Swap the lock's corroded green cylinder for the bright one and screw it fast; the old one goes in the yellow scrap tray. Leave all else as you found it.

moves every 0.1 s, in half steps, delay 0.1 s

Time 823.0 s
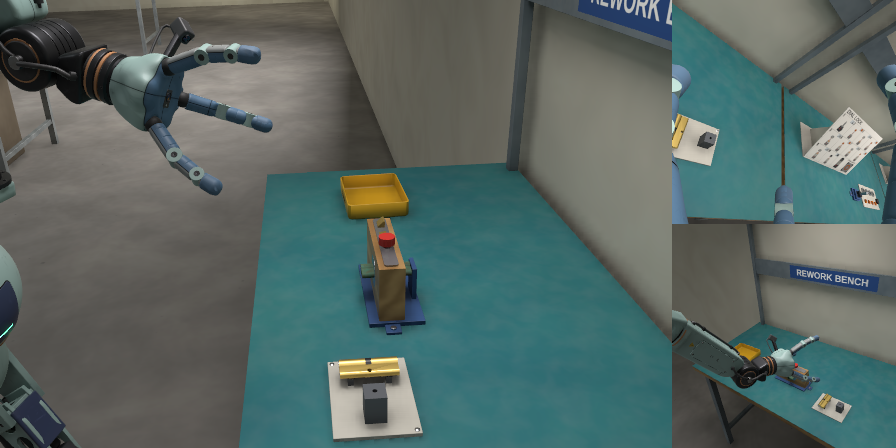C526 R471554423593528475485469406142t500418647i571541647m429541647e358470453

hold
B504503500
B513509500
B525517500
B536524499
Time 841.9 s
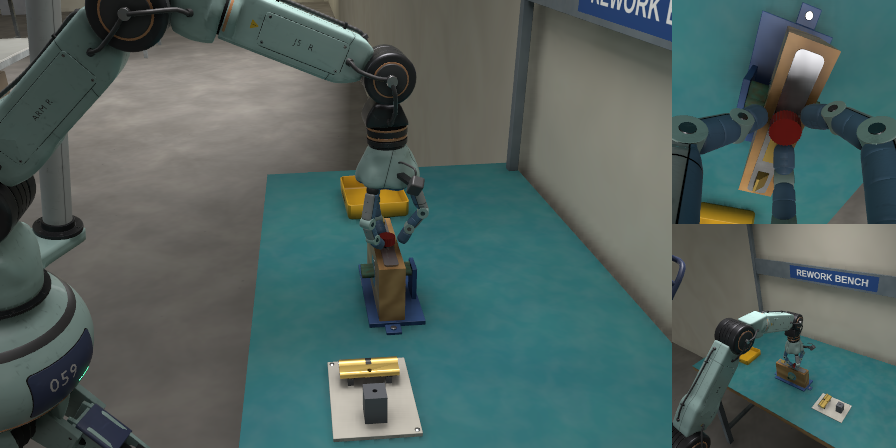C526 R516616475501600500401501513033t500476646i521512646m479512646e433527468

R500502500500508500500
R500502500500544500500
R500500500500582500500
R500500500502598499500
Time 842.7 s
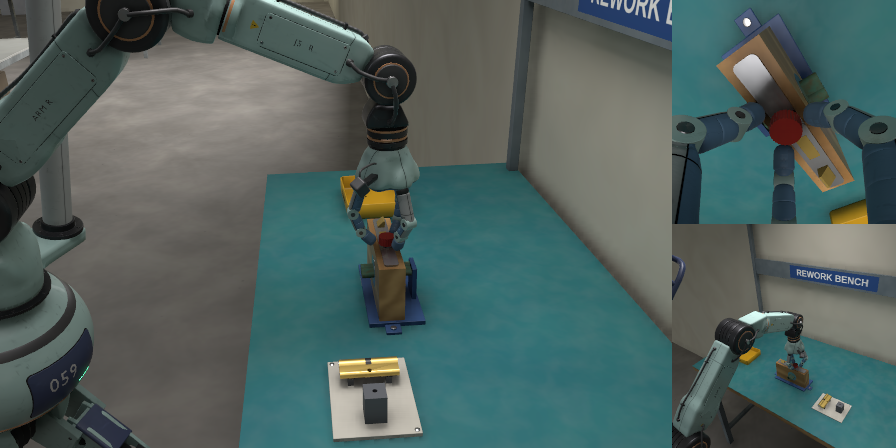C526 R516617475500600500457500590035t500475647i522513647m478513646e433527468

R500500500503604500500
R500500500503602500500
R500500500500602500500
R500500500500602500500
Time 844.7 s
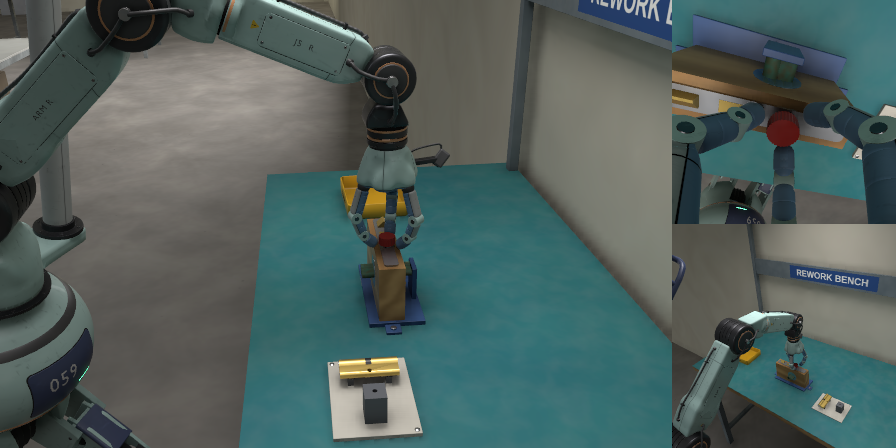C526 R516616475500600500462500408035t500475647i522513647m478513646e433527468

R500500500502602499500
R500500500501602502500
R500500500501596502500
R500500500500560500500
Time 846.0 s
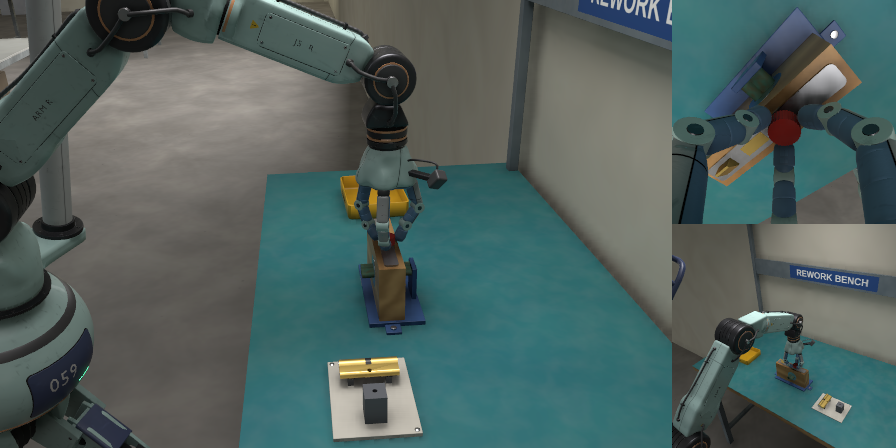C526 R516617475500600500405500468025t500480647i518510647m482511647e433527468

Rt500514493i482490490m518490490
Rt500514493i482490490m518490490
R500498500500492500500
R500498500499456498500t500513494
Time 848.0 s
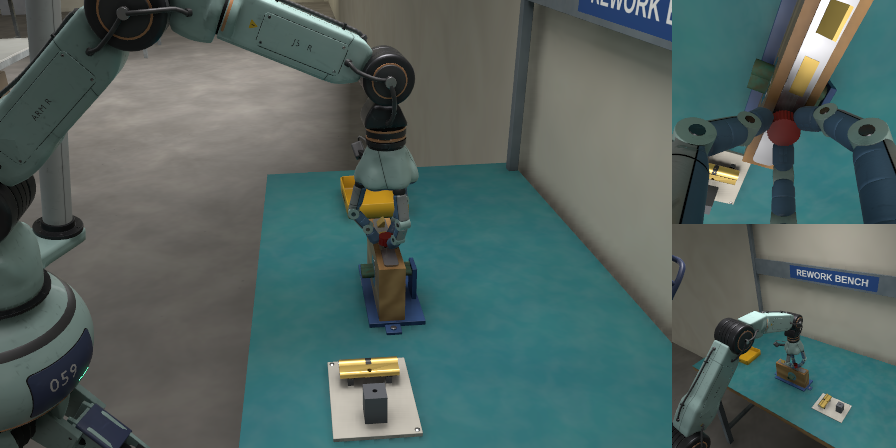C526 R515617475501600500600499502020t500482646i516508646m484509646e433526468

R502498499499396498500
R501498502499396498500i483491491m517491491
R501498502500398500500
R501498502498398501500
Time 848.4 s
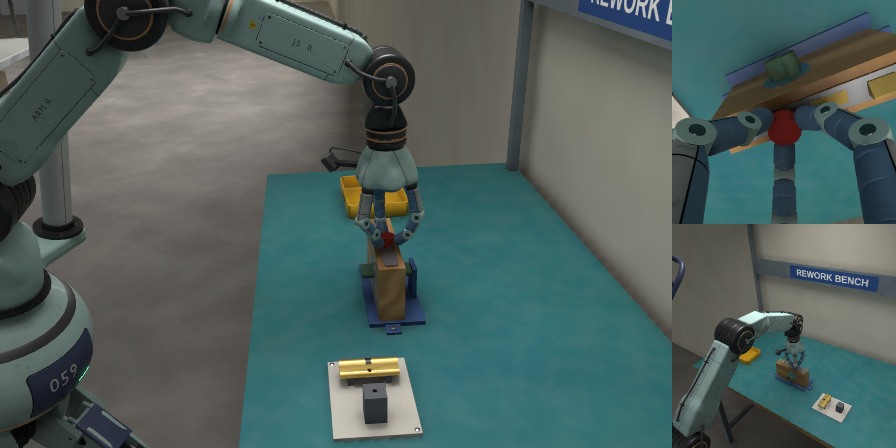C526 R515617475500600500562500578020t500482646i516508646m484509646e433527468

R500498500499398498500
R500498500499396498500
R500498500500396500500
R500498500498398501500
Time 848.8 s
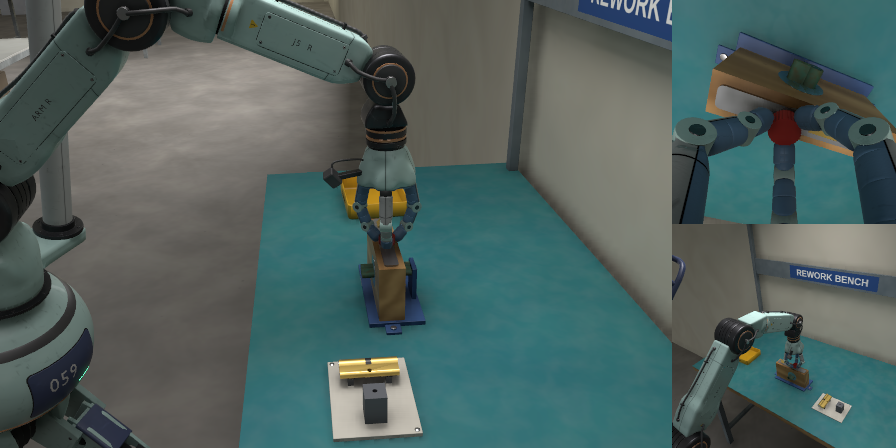C526 R515617475501600500499500600020t500482646i516508646m484509646e433526468

R500498500499398498500
R500498500499398498500
R500498500500396500500
R500498500498396501500
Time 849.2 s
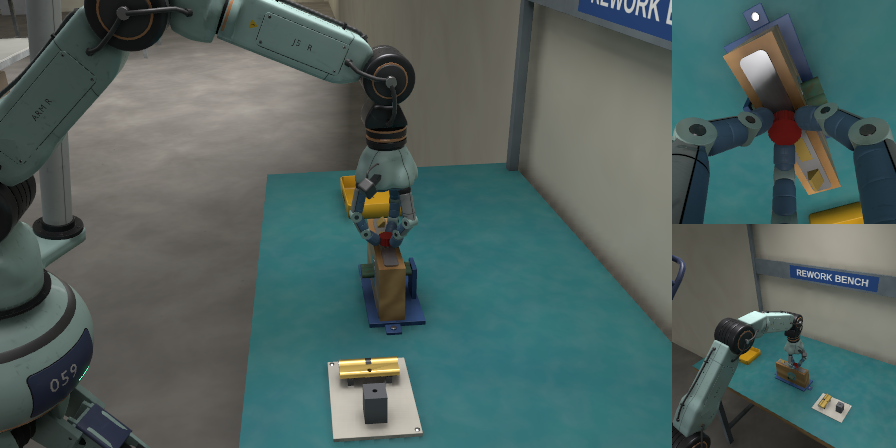C526 R516616475501600500423501564020t500483646i516509646m484509646e433526468

R500498500497404500500
R500498500500440500500
R500498500500478500500
hold
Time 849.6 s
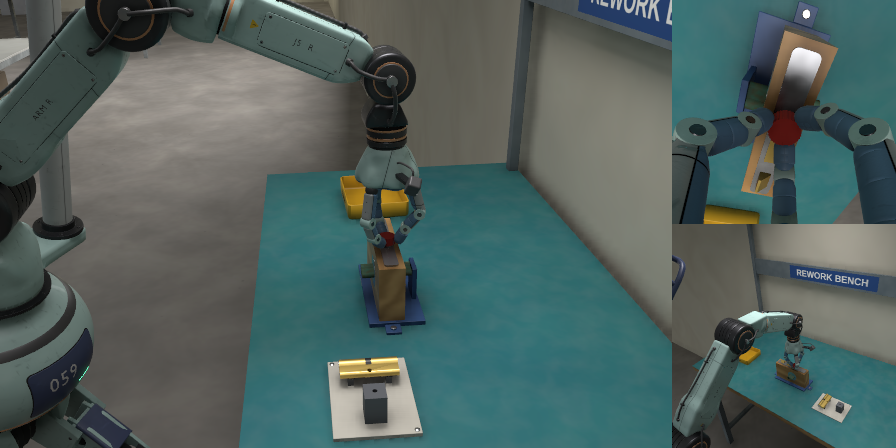C526 R516616475500600500401500513020t500483646i516509646m484509646e433527468

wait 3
R499496498i482491490m517490490
hold
hold
Rt500507497i491495496m509495496
Rt500501500i500499500m501500500
Rt500498500i502501500m498501500
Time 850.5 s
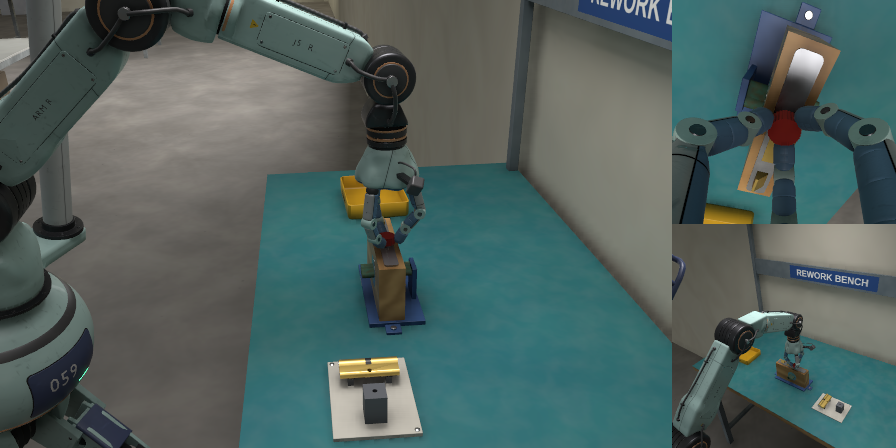C526 R515616475500600500401500513021t500482646i516509646m484510646e433526468

Rt500496500i503502500m497502500
Rt500494500i505503500m496503500
Ri504503500m496503500
Rm497501500
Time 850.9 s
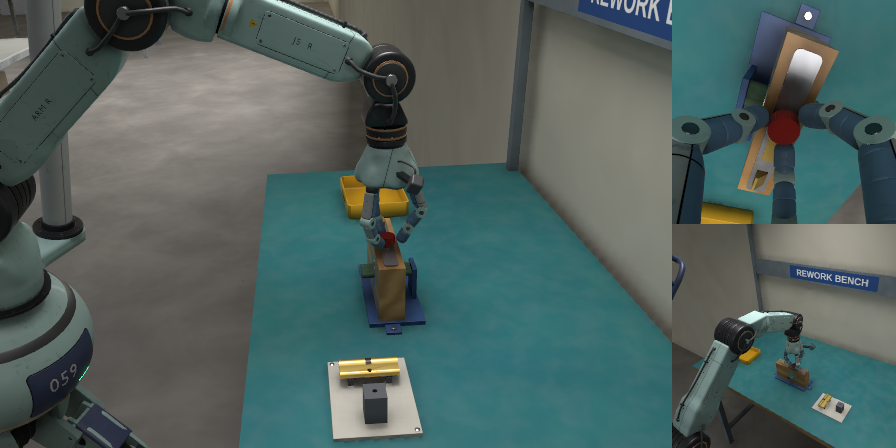C526 R515616475500600500401501513031t500477646i521511646m480512647e433526468

Rt500498500
R500502500500526500500m499500500
R500500500502570499500
R500500500502600499500
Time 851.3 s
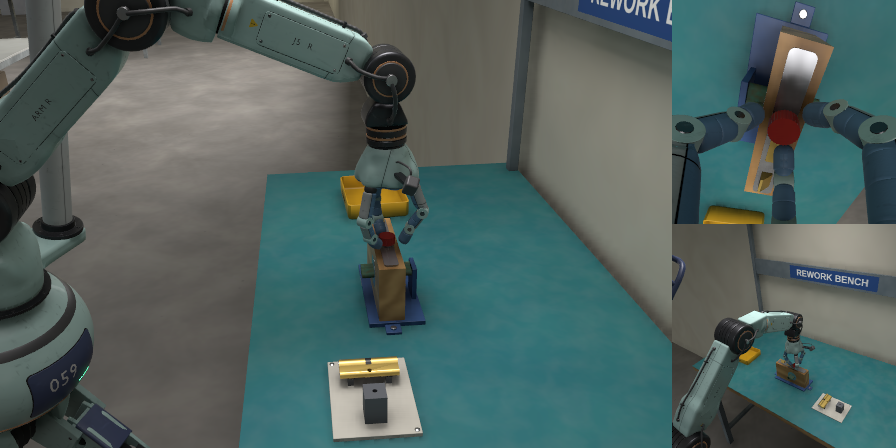C526 R515616475501600500404501527035t500474647i522512646m478513647e433526468

R500500500501608502500
R500500500501610502500
R500500500500612500500
R500500500502610499500
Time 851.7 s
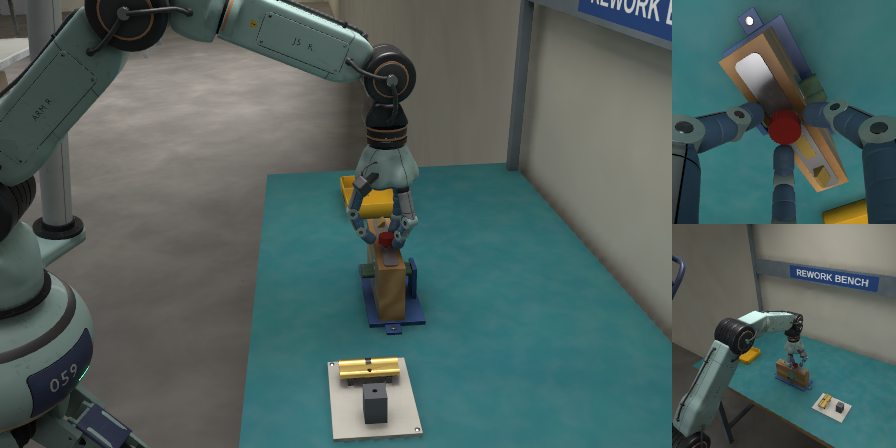C526 R515616475500600500454500589036t500474647i522512646m477513647e433526468

R500500500502610499500
R500500500501610502500
R500500500501610502500
R500500500500612500500
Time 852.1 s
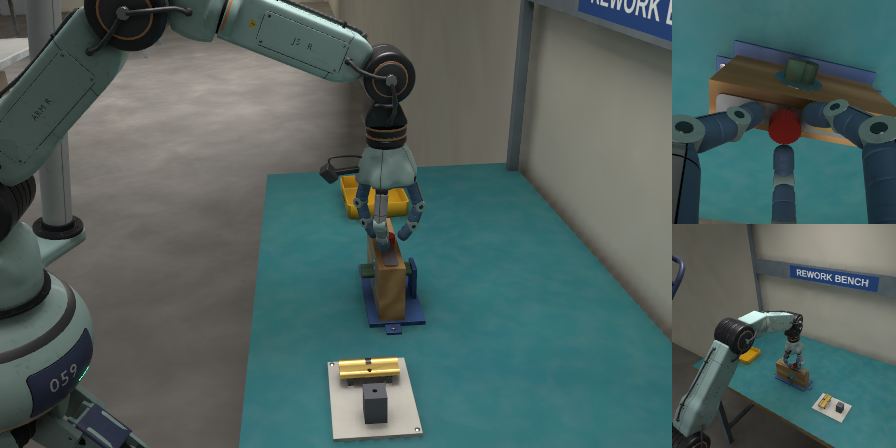C526 R515616475500600500534500594036t500474647i522512646m477513647e433526468

R500500500502610499500
R500500500502610499500
R500500500501610502500
R500500500501610502500
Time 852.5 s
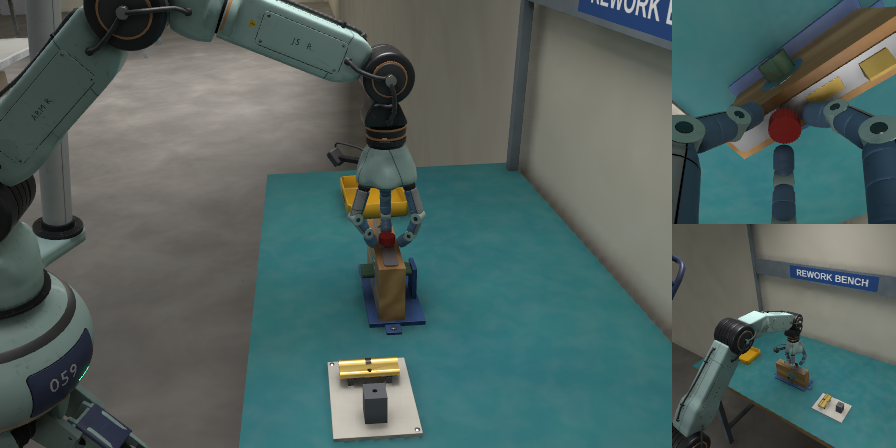C526 R515616475501600500592500538036t500474647i522512646m477513647e432526468

R500500500502612499500
R500500500502612499500
R500500500500610500500
R500500500500610500500
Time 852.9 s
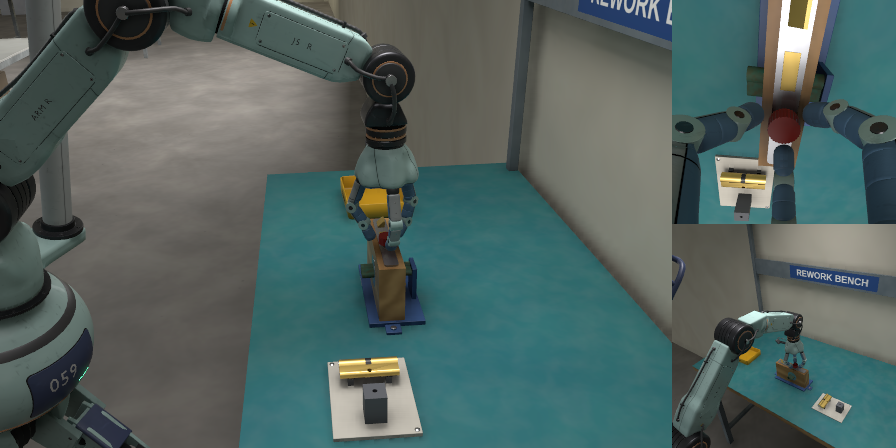C526 R515616475501600500590499457036t500474647i522512646m477513647e433526468

R500500500502610499500
R500500500503608500500
R500500500503610500500
R500500500500610500500
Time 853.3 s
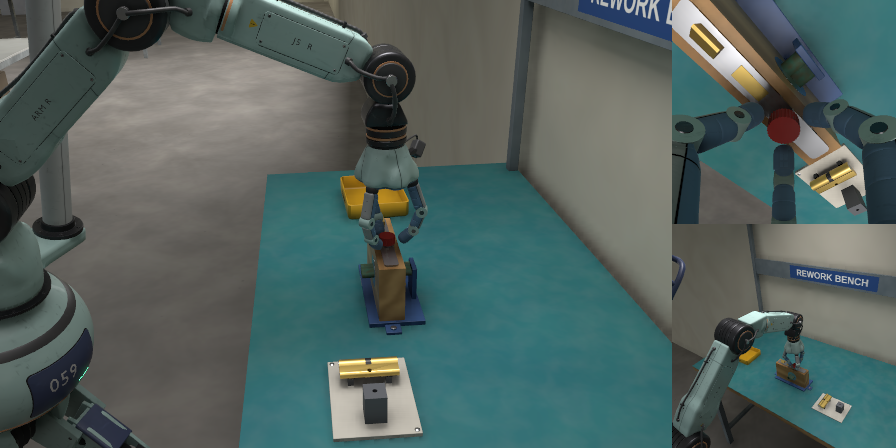C526 R515616475500600500530500404036t500474647i522512646m477513647e433526468

R499500498500610500500
R500500500500610500500
R500500500500610500500
R500500500502610499500
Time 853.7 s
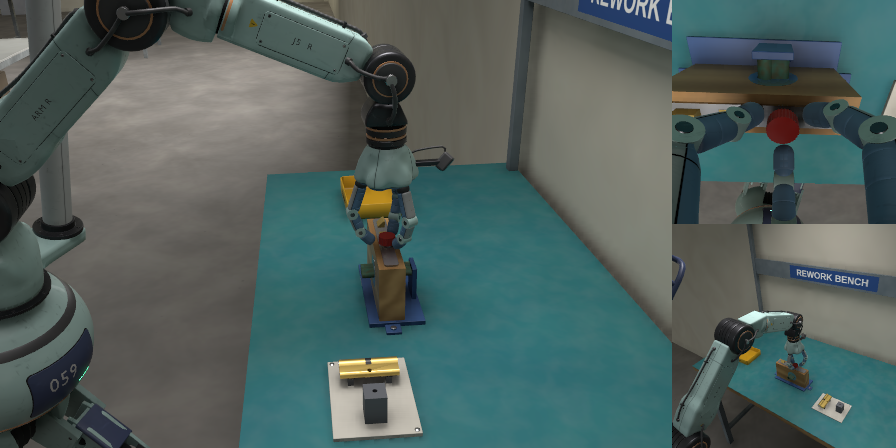C526 R515616475500600500449500414036t500474647i522512646m477513647e433526468

R500500500502610499500
R500500500500586500500
R500500500500542500500
hold
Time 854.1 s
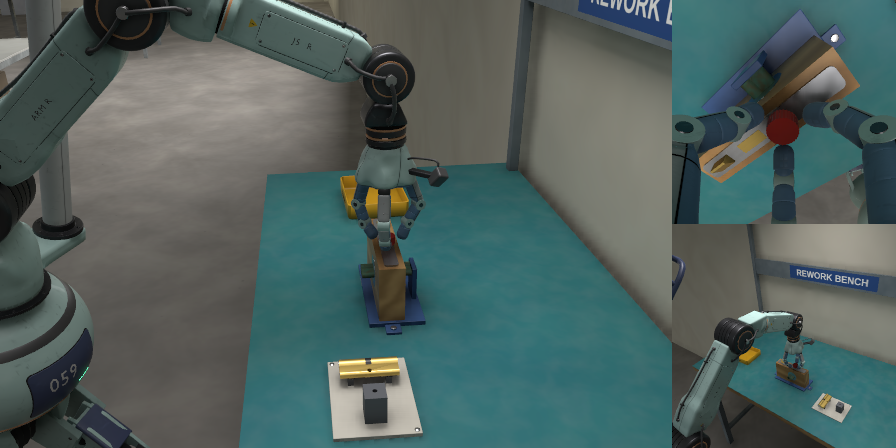C526 R515616475501600500406500466036t500474647i522512646m477513647e433526468

hold
Rt500505500i496498500m504498500
hold
Rt500505500m504498500
Rt500504500i496498500m505497500
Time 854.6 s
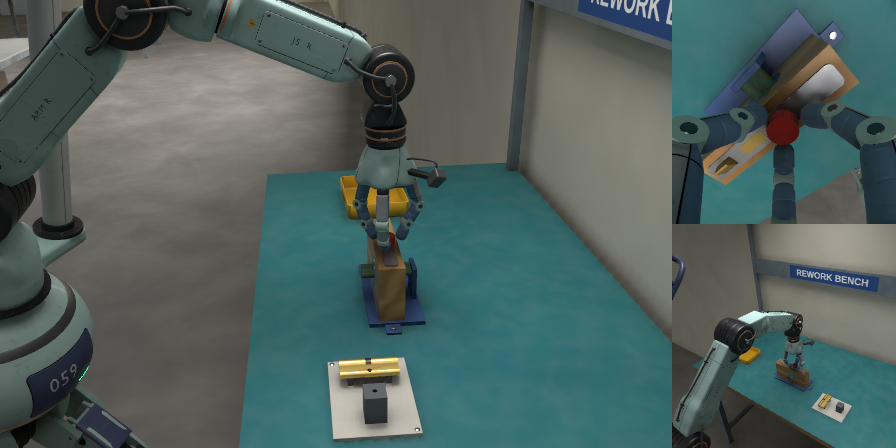C526 R515616475501600500406501467030t500478647i520511646m480512647e432526468

Rt500502499i498499499m503498499
Rt500506497i492496496m508495496
Rt500511495i487493493m514492492
Rt500510496i489494495m512493494
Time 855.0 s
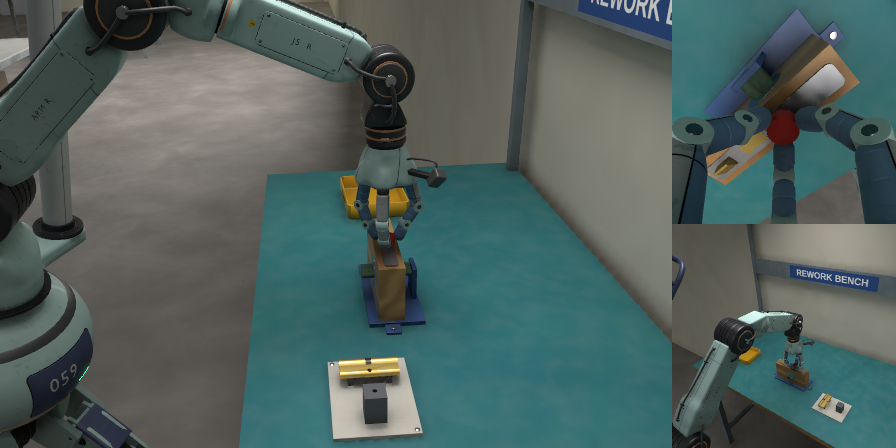C526 R515616475501600500406501467021t500481646i515509645m484510646e432526468

R500498500500492500500
R500498500500454500500
R500498500500414500500i491494495
R500498500498394501500m512493494
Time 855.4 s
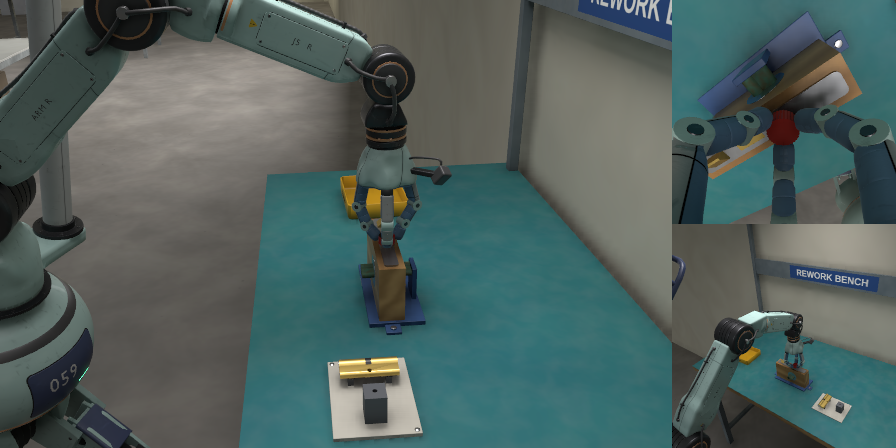C526 R515616475501600500416501446021t500481646i515509645m483509646e432526468

R500498500498390501500t500510495i489493494m514492492
R500500500500390500500t500512495i487492493m515491492
R499498498500388500500t500513494i486491492m517490490
R499498498499388498500
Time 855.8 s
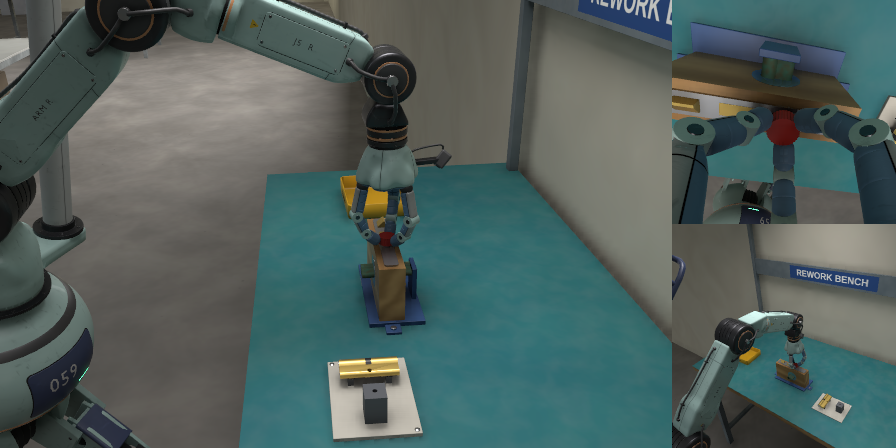C526 R516616475500600500482500402020t500481646i515509645m484509646e433527468

R499498498499390498500
R499498498498390501500
R499498498498390501500
R499498498500390500500
